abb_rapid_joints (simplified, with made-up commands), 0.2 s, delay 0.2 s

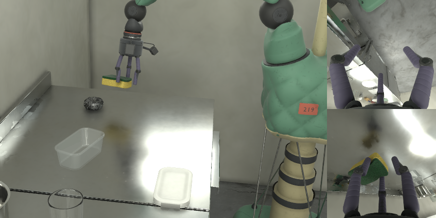R joints 82 7 27 91 18 31 -74, 144 -687 941, 21 -7 -98, 40 91 2, 56. L joints -31 29 10 88 -19 64 41, 493 -48 1142, 0 0 -100, 0 100 0, 102. Torso joints 285. Camera 1678 -404 1557, -90 -9 -42, -12 99 4
T_ROB_R: MoveAbsJ [82.5,7.2,26.9,90.7,17.5,30.7,-73.8], v10, fine, tool0;
T_ROB_R: g_MoveTo 56.3;
T_ROB_L: MoveAbsJ [-31.2,29.4,10.3,87.8,-19.0,64.5,41.2], v10, fine, tool0;
T_ROB_L: g_MoveTo 102.0;
Set_torso [284.8];

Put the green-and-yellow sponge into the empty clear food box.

T_ROB_R: MoveAbsJ [75.6,9.9,24.5,87.5,22.3,30.5,-52.6], v300, fine, tool0;
T_ROB_R: g_MoveTo 55.6;
